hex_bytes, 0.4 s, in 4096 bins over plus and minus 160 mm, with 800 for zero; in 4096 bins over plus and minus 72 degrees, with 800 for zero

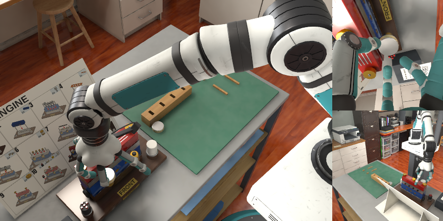R -153 760 415, 0 100 0, -42 0 -91, 46, tips 0 -31 146, 107 -35 133, 18 25 146, -18 25 147, -108 -35 133. Base. Camera 951, 1 78 63, 100 -1 0

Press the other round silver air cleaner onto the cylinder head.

8157026DB80180180EB158007F08008287F57DE80D80A8018008008007F37FE7F5800800800
